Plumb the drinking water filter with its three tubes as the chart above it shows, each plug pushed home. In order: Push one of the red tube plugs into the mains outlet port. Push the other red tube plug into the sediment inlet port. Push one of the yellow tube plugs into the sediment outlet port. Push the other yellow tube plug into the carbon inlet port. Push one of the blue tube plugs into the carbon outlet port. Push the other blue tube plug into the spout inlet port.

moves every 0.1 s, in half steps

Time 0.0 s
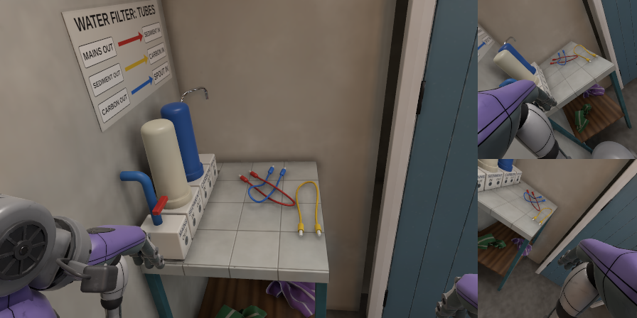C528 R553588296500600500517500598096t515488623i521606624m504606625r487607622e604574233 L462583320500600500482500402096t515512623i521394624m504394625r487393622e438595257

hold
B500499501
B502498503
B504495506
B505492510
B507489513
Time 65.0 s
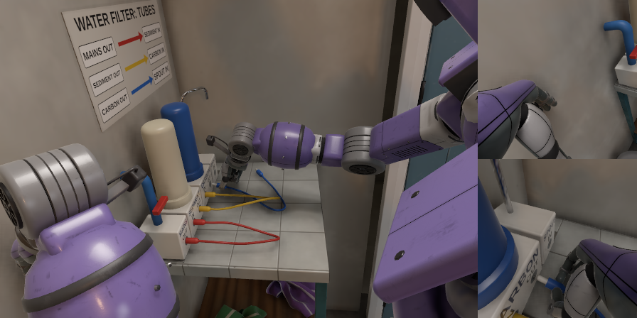C528 R477633453456589485515524596003t518534606i519558608m506545563r490543556e566589412 L439583327500600500584500446096t515512623i521394624m504394625r487393622e487595281

R492498500
R492500502
R494498501
R496498501
R495494503
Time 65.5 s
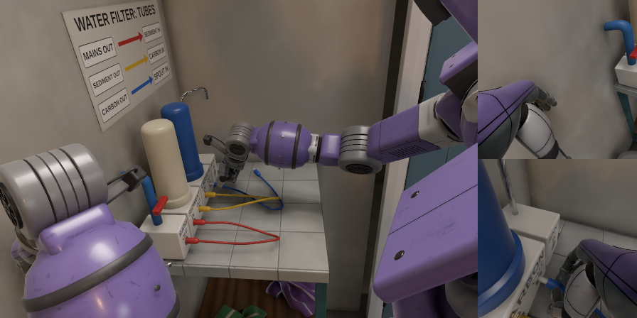C528 R475633454456589485515524596003t518534606i519558608m506545563r490543556e564588412 L439583327500600500584500446096t515512623i521394624m504394625r487393622e487595281

R495492503
R493492504t501504498i500495497
R493494504t501505498i500494497
Rt501506497i501493496
Rt502507497i502492496
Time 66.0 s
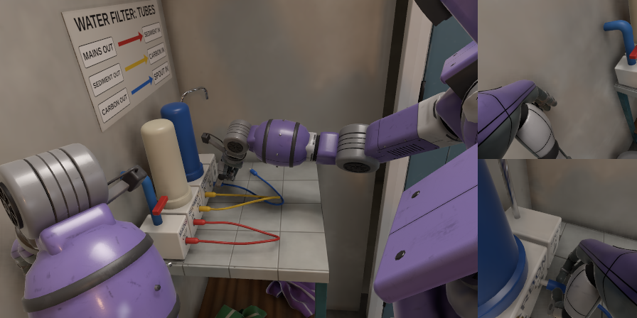C528 R474632454457589485515524596003t517534606i518558608m506545563r490543556e563587412 L439583327500600500584500446096t515512623i521394624m504394625r487393622e487595281

R496498499t502508496i502491495m500500499
hold
hold
hold
hold
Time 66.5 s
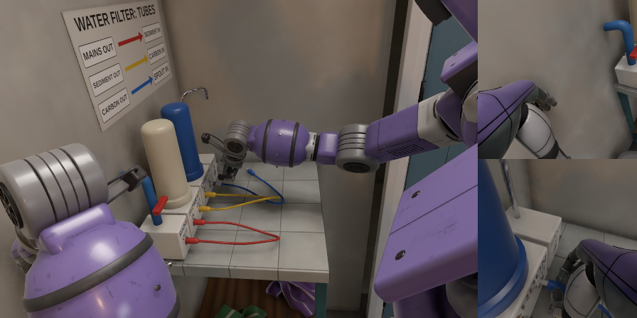C528 R474632454457589485515524596003t517534606i519558608m506545562r490543556e563587412 L439583327500600500584500446096t515512623i521394624m504394625r487393622e487595281

hold
Rt502510495i502489494
R498496498t503516491i503484490m500500501
R494496499i503484489
R489496498t503518490i503482489
R485496499
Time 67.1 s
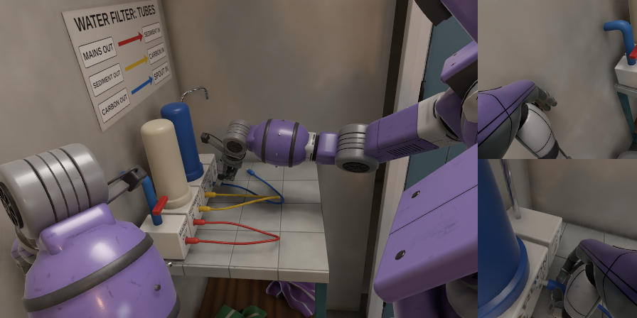C528 R473631454457589485515524596003t517534606i518558608m506545563r490543556e562587412 L439583327500600500584500446096t515512623i521394624m504394625r487393622e487595281

R482498500m500500499
R479498498
R479494498
R477494499
R477496499
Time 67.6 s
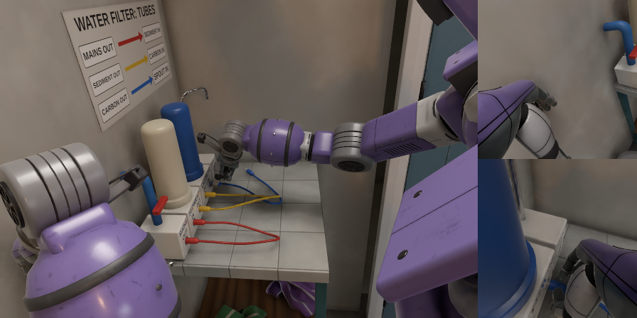C528 R471632455457589485516524596002t516534606i518558609m506545562r490543556e559586411 L439583327500600500584500446096t515512623i521394624m504394625r487393622e487595281

hold
hold
R500496498
R509498496
R510498498
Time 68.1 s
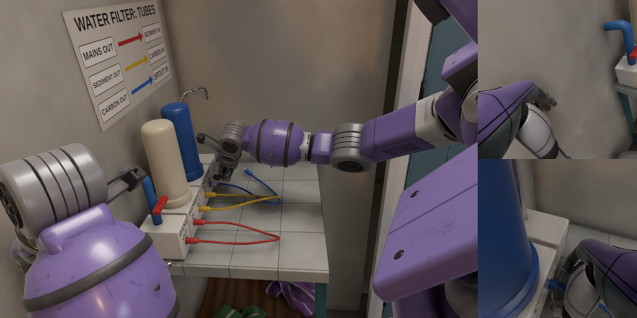C528 R471632454456589485515524596002t518535607i518558609m506545562r490543556e560586411 L439584327500600500584500446096t515512623i521394624m504394625r487393622e487595281

R508498498
hold
hold
R502498500t502513493i503486491
R502496500500502500500t501505498i501495498
R513480501502510500500t500499500i500501500
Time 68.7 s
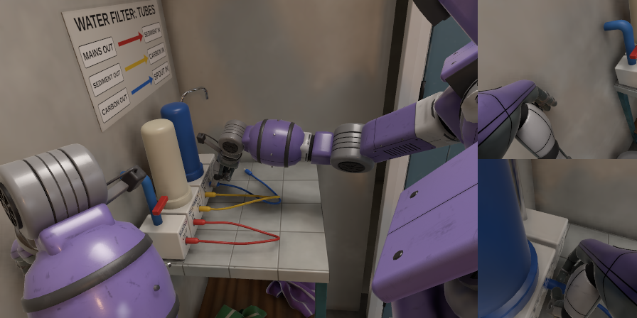C528 R471631454457589485515524596002t518534607i518558609m506545562r490543556e560586411 L439584327500600500584500446096t515512623i521394624m504394625r487393622e487595281

R524466507504518499500
R534466515508526498500t500498500i500502499
R539476522509534496500t499493500i499508499m500499505r500498504e512498508
R545486527509536496500t499491499i499511499m500499506r500499505e510496508
R548492533509536494500i499508499m500500506r500499505
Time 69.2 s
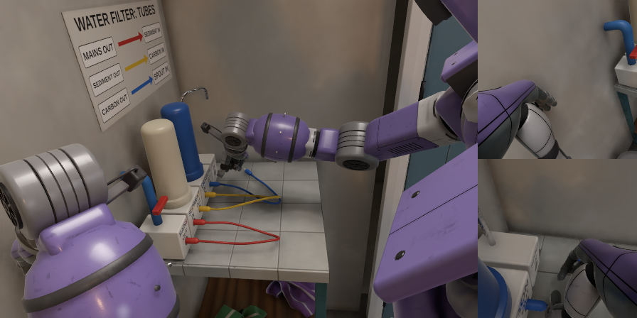C528 R480624460457590502540517590012t518528606i517566608m506544567r490542559e563586413 L439583327500600500584500446096t515512623i521394624m504394625r487393622e487595281

R551500536509536494500t499496500m500500506r500499505
R549506539507536494500m500499505r500499505
R547514539507536492500m500499504
R542518536509536492500
R539522531509538492500
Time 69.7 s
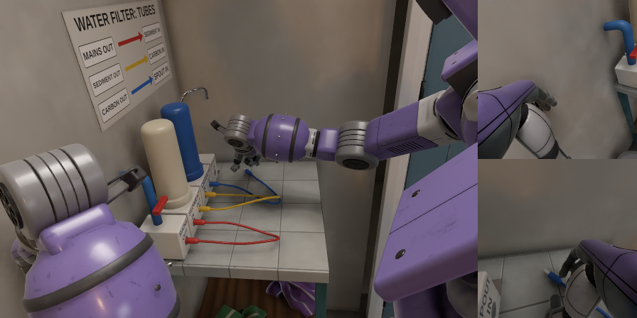C528 R494627471466592522569508572017t517524606i517570608m506543574r490541566e562586413 L439584327500600500584500446096t515512623i521394624m504394625r487393622e487595281

R532526526506536491500
R521532520504534491500
R513532512505530493500
R507520505503516495500
hold
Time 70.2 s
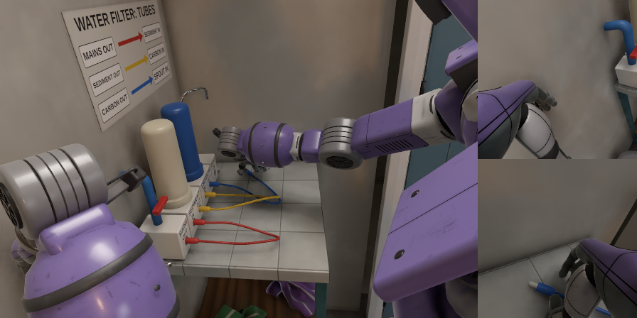C528 R500634476480592533586500551017t517524606i517570608m506543574r490541566e552582409 L439584327500600500584500446096t515512623i521394624m504394625r487393622e487595281

hold
hold
R492514510t500503500i500497500
R488528519i500497499
R489528517t500502500i500498500
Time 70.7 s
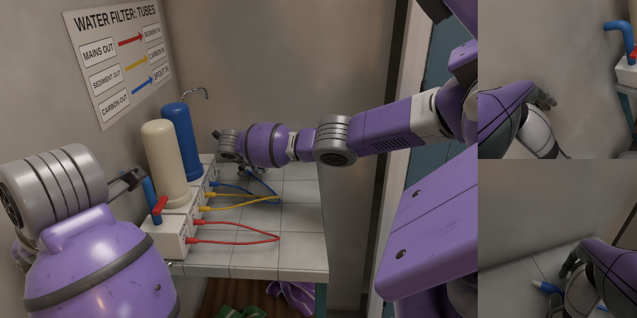C528 R499637478480592533586500551014t517526606i517568608m506543574r490541566e548578407 L439583327500600500584500446096t515512623i521394624m504394625r487393622e487595281

R494520509t500501499i500498499
R498510502t501504498i501495498m500500497r500500497
Rt500499500i500499500m500500501r500499500
Rt500499501i500501501m500500501
Rr500500502
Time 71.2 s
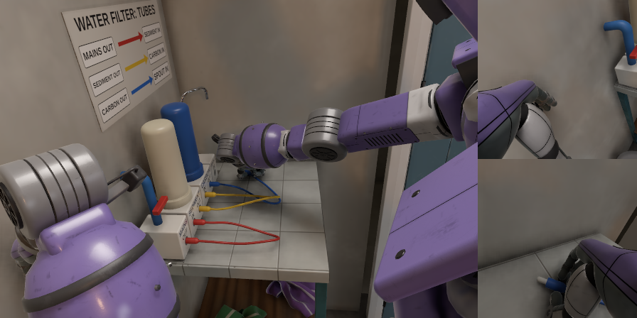C528 R498640479480592533586500551012t517527606i518566607m506543574r490540566e543574406 L439583327500600500584500446096t515512623i521394624m504394625r487393622e487595281

Rt500502501i500498501
Rt500505500i500495500
hold
Ri501495500
Rt500502500i500495500
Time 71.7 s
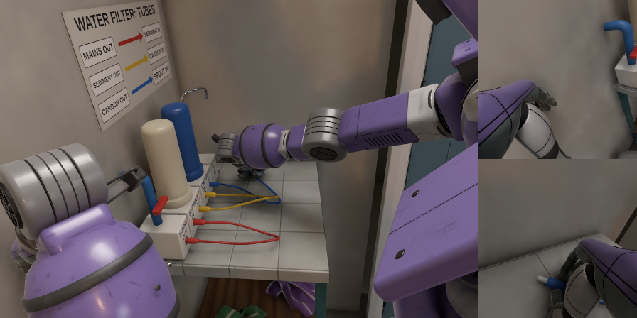C528 R498640479480592533586500551005t517532606i518561608m506543574r490540566e543574406 L439583327500600500584500446096t515512623i521394624m504394625r487393622e487595281

Ri500495500
Rt500499499i500499499
Rt501503497i501496497m500500498r500500498
Rt501507496i501493495m500500497r500500497
Rt501508497i501492496m500500497r500500497
